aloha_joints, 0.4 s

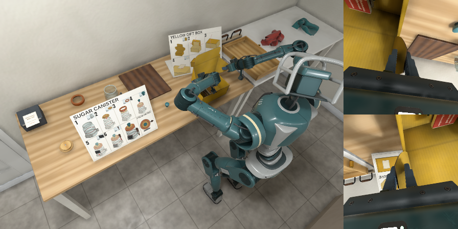R joints 109 39 -112 117 55 -65 87, 534 -128 169, 68 4 -73, -5 100 2, 19. L joints 112 38 -115 118 -124 68 -88, 527 134 171, 68 1 -74, -2 100 -1, 18. Torso joints 343. Base. Camera -166 822 1159, 45 -35 -82, -53 -85 7
[1.962, 0.660, -1.999, 2.054, -2.160, 1.180, -1.543, 0.17, 1.907, 0.685, -1.949, 2.035, 0.960, -1.143, 1.514, 0.17, 0.343, 0.000, 0.000, 0.000]

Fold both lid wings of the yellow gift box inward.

[1.994, 0.567, -1.929, 1.817, -1.694, 1.232, -1.819, 0.16, 1.933, 0.576, -1.867, 1.796, 1.414, -1.240, 1.255, 0.17, 0.343, 0.000, 0.000, 0.000]
